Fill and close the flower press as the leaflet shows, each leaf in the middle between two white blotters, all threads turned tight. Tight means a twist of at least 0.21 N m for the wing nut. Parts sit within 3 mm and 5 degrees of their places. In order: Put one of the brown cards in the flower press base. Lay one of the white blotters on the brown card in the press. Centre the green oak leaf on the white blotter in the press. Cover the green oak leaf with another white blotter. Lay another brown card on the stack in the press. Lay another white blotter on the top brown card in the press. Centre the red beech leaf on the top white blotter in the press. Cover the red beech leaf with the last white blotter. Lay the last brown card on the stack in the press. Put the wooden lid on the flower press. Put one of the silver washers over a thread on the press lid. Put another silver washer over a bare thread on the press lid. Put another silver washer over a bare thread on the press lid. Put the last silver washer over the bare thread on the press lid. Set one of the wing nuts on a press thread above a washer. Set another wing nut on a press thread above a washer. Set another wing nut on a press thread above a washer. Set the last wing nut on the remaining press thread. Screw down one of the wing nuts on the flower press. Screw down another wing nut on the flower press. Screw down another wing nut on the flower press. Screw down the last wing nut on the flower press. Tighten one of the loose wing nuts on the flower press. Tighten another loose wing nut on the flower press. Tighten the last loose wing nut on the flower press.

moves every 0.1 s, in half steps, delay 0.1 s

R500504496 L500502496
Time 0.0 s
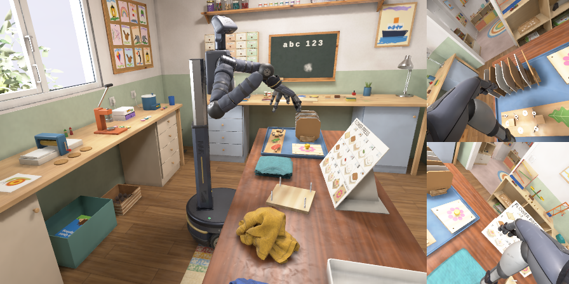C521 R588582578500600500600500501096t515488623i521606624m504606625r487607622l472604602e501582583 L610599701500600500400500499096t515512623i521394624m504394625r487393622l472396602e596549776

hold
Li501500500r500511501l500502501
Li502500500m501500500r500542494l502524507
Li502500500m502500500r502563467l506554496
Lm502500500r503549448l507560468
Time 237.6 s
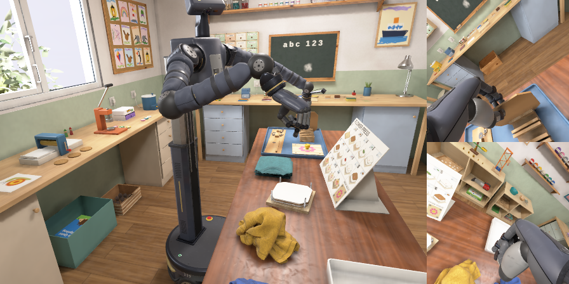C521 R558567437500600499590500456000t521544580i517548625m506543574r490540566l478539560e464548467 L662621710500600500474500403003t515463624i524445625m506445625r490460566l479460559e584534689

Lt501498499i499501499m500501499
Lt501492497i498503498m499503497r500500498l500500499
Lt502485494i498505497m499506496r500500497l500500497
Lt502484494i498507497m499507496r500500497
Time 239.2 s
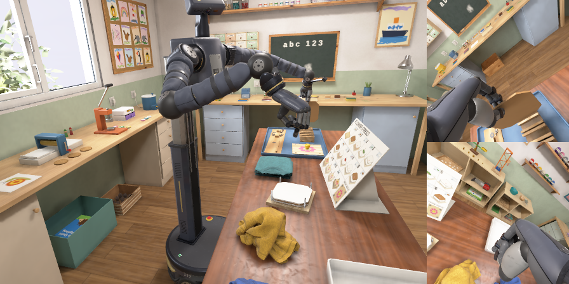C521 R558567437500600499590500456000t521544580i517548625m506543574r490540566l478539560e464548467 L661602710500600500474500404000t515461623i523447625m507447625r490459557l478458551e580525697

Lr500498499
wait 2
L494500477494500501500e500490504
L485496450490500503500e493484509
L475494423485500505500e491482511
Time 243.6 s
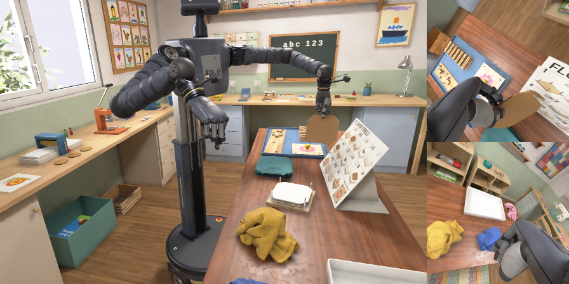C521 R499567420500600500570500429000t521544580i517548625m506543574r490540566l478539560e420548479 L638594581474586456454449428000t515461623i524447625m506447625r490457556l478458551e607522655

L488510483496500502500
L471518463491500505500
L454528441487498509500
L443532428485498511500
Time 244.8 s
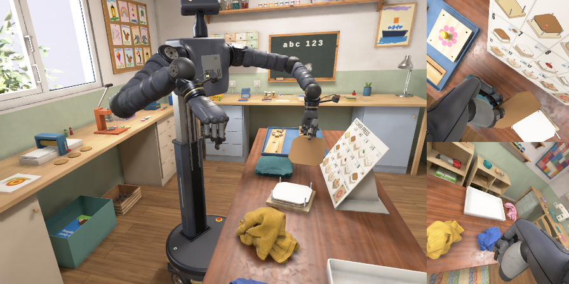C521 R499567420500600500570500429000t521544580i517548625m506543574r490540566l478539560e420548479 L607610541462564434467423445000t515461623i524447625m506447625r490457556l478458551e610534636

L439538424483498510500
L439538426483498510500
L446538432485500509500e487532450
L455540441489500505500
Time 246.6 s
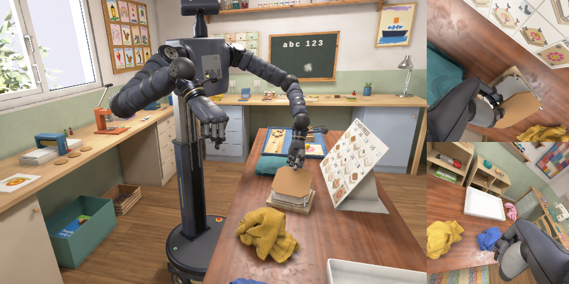C521 R499567420500600500570500429000t521544580i517548625m506543574r490540566l478539560e420548479 L583633509456544422479410462000t515461623i524447625m506447625r490457556l478458551e600556610

L500530500491500505500
L502526502487500507500
L503528506485498507500
L505526507485498507500
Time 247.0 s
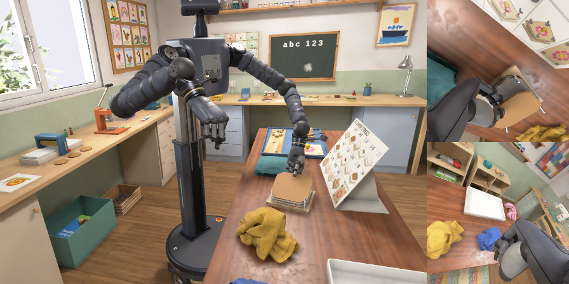C521 R499567420500600500570500429000t521544580i517548625m506543574r490540566l478539560e420548479 L583639509454537419482407468000t515461623i524447625m506447625r490457556l478458551e596562610

L505524507487500507500
L504516502491500505500
Lt500490496i498505498m499506497e502498500
L500500500t500497499i499502499m500502499
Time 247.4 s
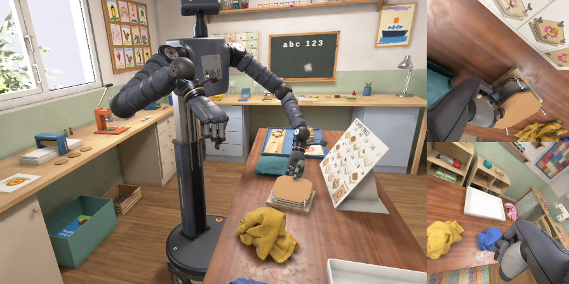C521 R499567420500600500570500429000t521544580i517548625m506543574r490540566l478539560e420548479 L583643509453527416487404476000t515461623i524447625m506447625r490457556l478458551e593567613

Lt500501500i500499500m500499500
L502500500t500502500i501498500m500498500
Lt500503500i501496500m500497500
Lm500497500
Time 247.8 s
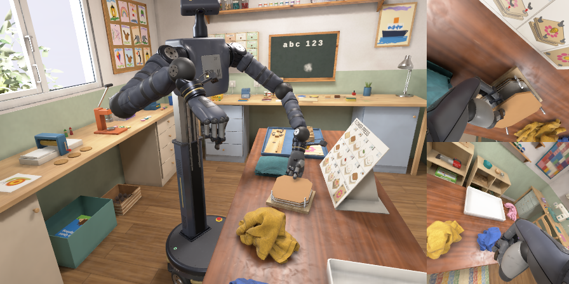C521 R499567420500600500570500429000t521544580i517548625m506543574r490540566l478539560e420548479 L583643510453527416487404476003t514463624i524446625m506445625r490457556l478458551e594566613

L502502502t500501500
L509498515t500499500
L515494528
L519494532
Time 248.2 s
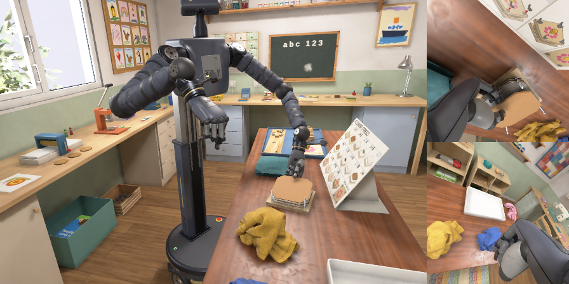C521 R499567420500600500570500429000t521544580i517548625m506543574r490540566l478539560e420548479 L584642511453527416487404476008t514465624i525443625m506442625r490457556l478458551e595566614

L515496528
L508500517i500498500m500498500r500501502l500501501
Lt500501500i499498500
Lt501502500m500498500r500502506l501502505
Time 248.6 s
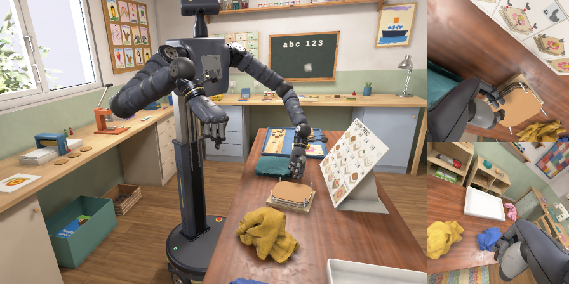C521 R499566420500600500570500429000t521544580i517548625m506543574r490540566l478539560e420548479 L587641516453527416487404476007t514464624i525442625m506442625r490457556l478458551e596564619

Lt501502501i499499500r500501504l500501503
Lm500499500r500503504l501501505
Lr500502503l501501504
Lr500501503l501501504
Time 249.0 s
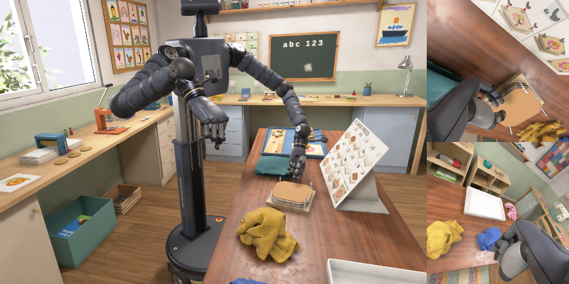C521 R499567420500600500570500429000t521544580i517548625m506543574r490540566l478539560e420548479 L587641516453527416487404476011t515466624i524440625m506440625r490459562l478460555e596564619

L502504502l500500502
Lr500499502l500500501
hold
hold
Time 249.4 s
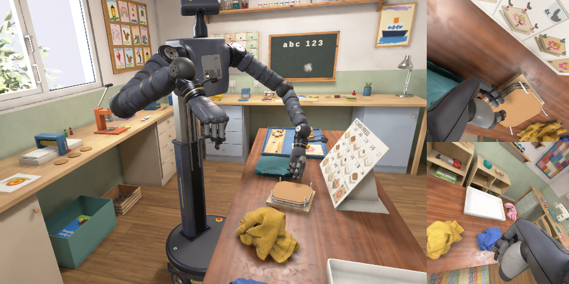C521 R499567420500600500570500429000t521544580i517548625m506543574r490540566l478539560e420548479 L587641516453527416487404476012t515466625i524440625m506440625r490460565l479461559e596565619

L502482502513500493500
L503462506523500488500
L507448507530500483500
L509450513532502481500t500505500i500496500m500496500
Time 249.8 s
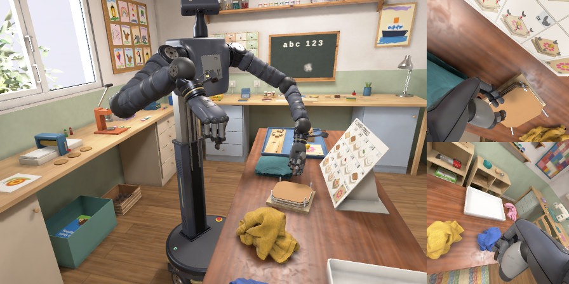C521 R499567420500600500570500429000t521544580i517548625m506543574r490540566l478539560e420548479 L587636517455539420482408466012t515466625i524440625m506440625r490460566l479461559e600559618

L518456522528508477500t500513500i500487500m500488500
L525470535522516476500t500518500i500482501m500482500
L532484545516524477500t500514500e519458512
L537496554510528479500i500493500e518462522
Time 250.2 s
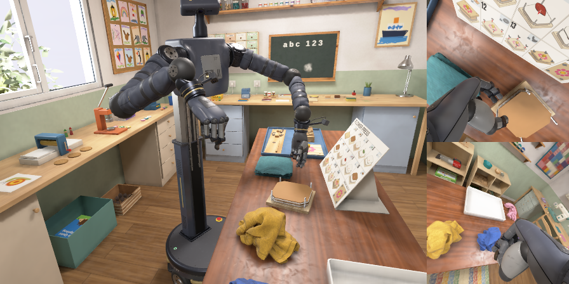C521 R499567420500600500570500429000t521544580i517548625m506543574r490540566l478539560e420548479 L591629524458561432463421452041t515481625i524425626m506425625r490460566l479461559e605549616

L539502556508530479500e513472529
L539506556508530479500
L537504556508530477500
L537506556506532477500
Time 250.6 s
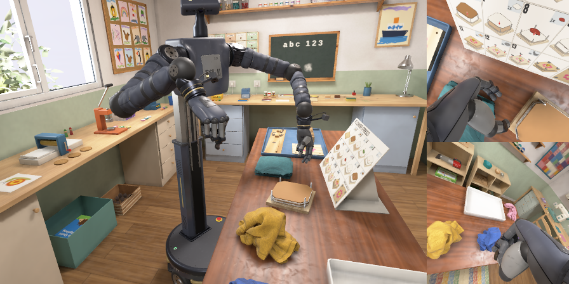C521 R499567420500600500570500429000t521544580i517548625m506543574r490540566l478539560e420548479 L600629536456572446441431457050t515486625i524421625m506421625r490460566l479461559e608543622

L537506556506532478500
L537506556508530479500
L537504556508530479500e507476533
L537504556506530478500e505478535
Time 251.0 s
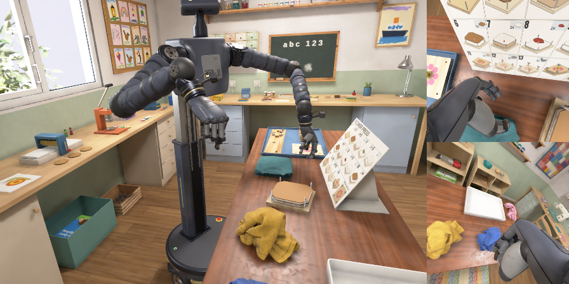C521 R499567420500600500570500429000t521544580i517548625m506543574r490540566l478539560e420548479 L607630549457581461422445470050t515486625i524421625m506421625r490460566l479461559e609539630

L537506556506530478500e502480538
L535506556508530479500
L537506558508530479500
L535506558506530478500
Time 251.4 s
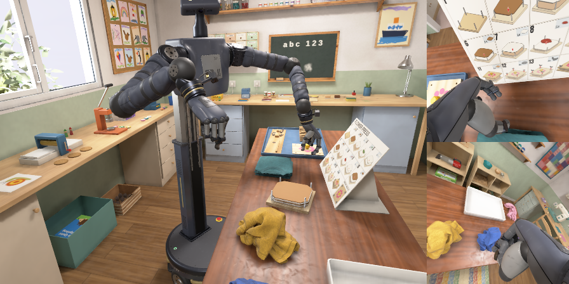C521 R499567420500600500570500429000t521544580i517548625m506543574r490540566l478539560e420548479 L615631561464590474410459487050t515486625i524421625m506421625r490460566l479461559e610535637

L535506558506530478500
L535506556508530479500
L535506556508530477500e494486538
L535508558506530477500e492486541
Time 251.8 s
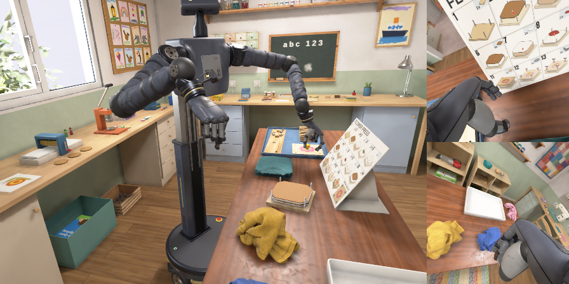C521 R499567420500600500570500429000t521544580i517548625m506543574r490540566l478539560e420548479 L623632574474596486403475506050t515486625i524421625m506421625r490460566l479461559e609533646

L535506558506530478500e490488543
L535506558508530479500e488490545
L535506558506530478500e488488541
L533508555506528478500
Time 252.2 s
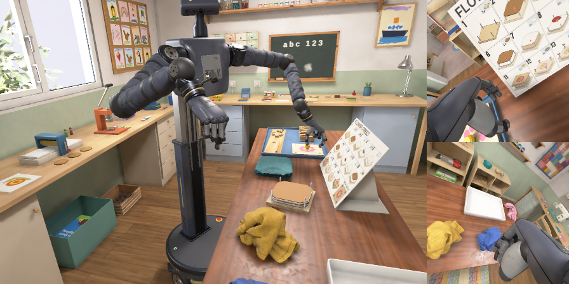C521 R499567420500600500570500429000t521544580i517548625m506543574r490540566l478539560e420548479 L631633586488599496404490528050t515486625i524421625m506421625r490460566l479461559e607531655

L528506547506524482500
L519506536503518488500
L510504519503510492500
L505504507
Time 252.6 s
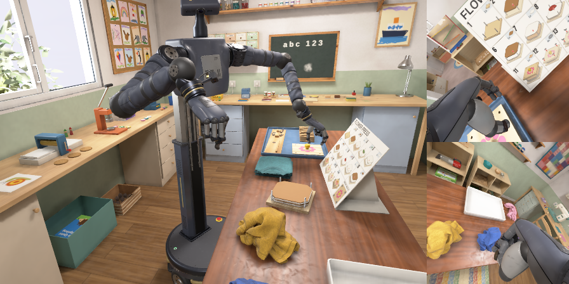C521 R499567420500600500570500429000t521544580i517548625m506543574r490540566l478539560e420548479 L636634596500600500410500543050t515486625i524421625m506421625r490460566l479461559e604529662

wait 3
L500502500
hold
L498502498
hold
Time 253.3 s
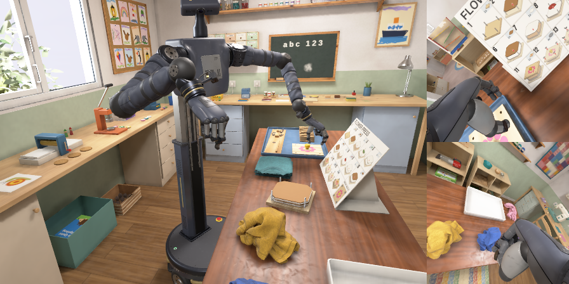C521 R499567420500600500570500429000t521544580i517548625m506543574r490540566l478539560e420548479 L637634596501600501410500543050t515486625i524421625m506421625r490460566l479461559e604529662

L500502500
hold
hold
B500500505
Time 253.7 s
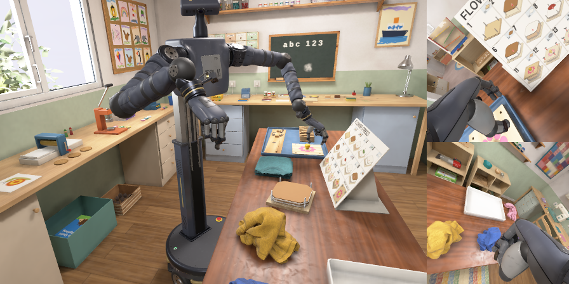C521 R499567420500600500570500429000t521544580i517548625m506543574r490540566l478539560e420548479 L636634596501600501410500543050t515486625i524421625m506421625r490460566l479461559e604529662

B500500519
B500500537
R506502503 L504504504 B500500550
R508500505 B500500552
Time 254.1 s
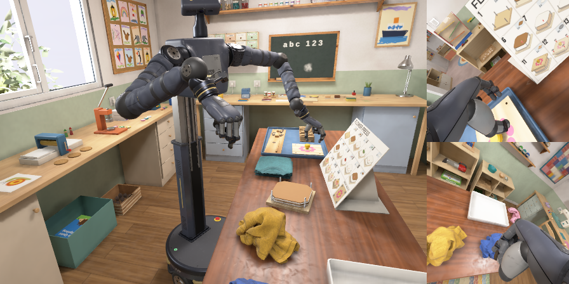C521 R512567422500600500575500434000t521544580i517548625m506543574r490540566l478539560e427548476 L636633607501600501407500536050t515486625i524421625m506421625r490460566l479461559e600529669

L502504504 B500500543
B500500525
L498500496
R493504493 L497500492500500500500
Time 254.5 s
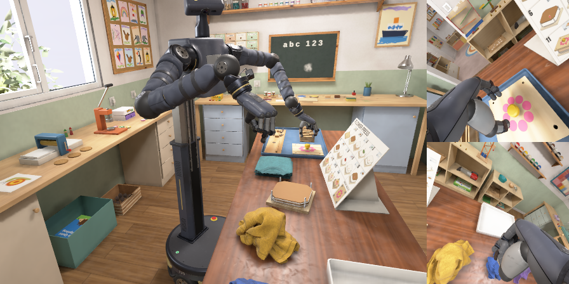C521 R532566428499600499582500442000t521544580i517548625m506543574r490540566l478539560e443548471 L635634625500600500403500526050t515486625i524421625m506421625r490460566l479461559e591529684

R494504495
hold
hold
hold
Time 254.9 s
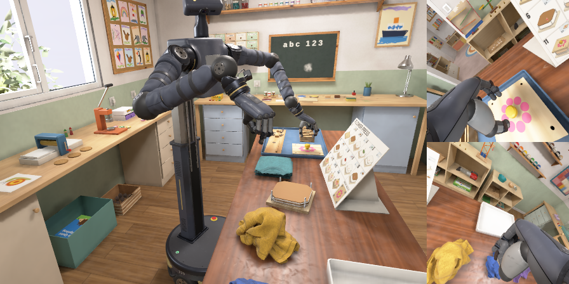C521 R530567426500600500582500442000t521544580i517548625m506543574r490540566l478539560e443548471 L635633623500600501404500526050t515486625i524421625m506421625r490460566l479461559e591529684

hold
hold
hold
L500516498
